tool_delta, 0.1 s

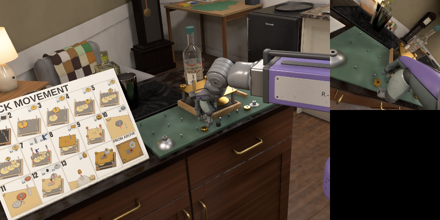R 66 545 978, 0 100 1, -31 0 95, 34, tips 15 23 122, 23 72 123, 6 72 123, -8 32 78, -18 32 70. Base. Camera 599, -5 45 89, 99 12 0

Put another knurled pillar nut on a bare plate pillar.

R502500511501500499500t500500500i500500500m500500500r500499499l500500500
